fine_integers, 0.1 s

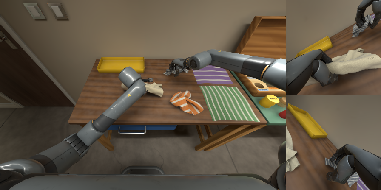R 699 -207 932, 17 5 -98, 92 34 18, 36, tips 17 20 124, 26 73 125, 6 73 124, -15 73 121. L 577 19 909, 1 -16 -99, -100 -7 0, 5, tips 16 -32 123, 24 -56 126, 6 -50 124, -13 -49 120. Base. Head 0 52. Camera 126 0 1416, 62 0 -79, 0 -100 0
69914,-20660,93166,17283,24806,2164,3614,1675,2036,12367,2587,7276,12496,560,7326,12446,-1494,7327,12068,57672,1938,90923,22138,-20684,1739,511,1552,-3177,12299,2430,-5634,12551,560,-5042,12416,-1272,-4869,12043,0,0,0,22,9075

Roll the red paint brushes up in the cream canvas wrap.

69883,-20661,93182,17283,24801,2166,3629,1685,2045,12369,2622,7289,12511,560,7348,12423,-1458,7373,12061,56781,2013,90049,22061,-20763,1732,0,1840,-4643,11877,2328,-4406,12125,560,-4698,12216,-1280,-4850,11952,-2,0,-1,44,9065
